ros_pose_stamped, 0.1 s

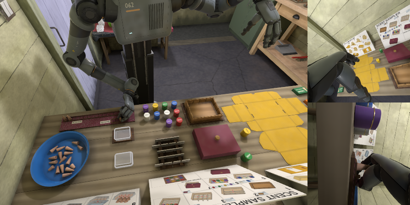R 308 -231 846, 40 -80 -44, 90 27 34, 2, tips 15 33 123, 25 60 125, 6 44 70, -13 41 62. L 371 421 1226, 1 0 -100, -98 -17 -1, 96, tips 17 13 122, 29 -106 123, 6 -107 125, -18 -107 121. Base. Camera 796 -207 1551, -59 21 -78, 35 94 -1
right_pose: {position: {x: 0.3078, y: -0.2307, z: 0.8459}, orientation: {x: 0.576, y: 0.625, z: -0.185, w: 0.494}}
right_gripper: {position: 0.0025}
right_thumb: {thumb_x: 0.0148, thumb_y: 0.0329, thumb_z: 0.1232}
right_index: {index_x: 0.0247, index_y: 0.0602, index_z: 0.1253}
right_middle: {middle_x: 0.0056, middle_y: 0.0435, middle_z: 0.0697}
right_ring: {ring_x: -0.0132, ring_y: 0.0405, ring_z: 0.0625}
left_pose: {position: {x: 0.3711, y: 0.4206, z: 1.2259}, orientation: {x: -0.766, y: 0.643, z: -0.003, w: 0.004}}
left_gripper: {position: 0.0960}
left_thumb: {thumb_x: 0.0169, thumb_y: 0.0126, thumb_z: 0.1220}
left_index: {index_x: 0.0291, index_y: -0.1060, index_z: 0.1235}
left_middle: {middle_x: 0.0056, middle_y: -0.1069, middle_z: 0.1246}
left_ring: {ring_x: -0.0180, ring_y: -0.1070, ring_z: 0.1210}
base: {forward: 0.0000, left: 0.0000, turn_left: 0.000}

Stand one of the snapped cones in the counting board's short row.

right_pose: {position: {x: 0.3077, y: -0.2310, z: 0.8455}, orientation: {x: 0.576, y: 0.625, z: -0.184, w: 0.493}}
right_gripper: {position: 0.0075}
right_thumb: {thumb_x: 0.0148, thumb_y: 0.0284, thumb_z: 0.1232}
right_index: {index_x: 0.0247, index_y: 0.0627, index_z: 0.1248}
right_middle: {middle_x: 0.0056, middle_y: 0.0435, middle_z: 0.0696}
right_ring: {ring_x: -0.0131, ring_y: 0.0402, ring_z: 0.0628}
left_pose: {position: {x: 0.3711, y: 0.4203, z: 1.2260}, orientation: {x: -0.766, y: 0.643, z: -0.003, w: 0.004}}
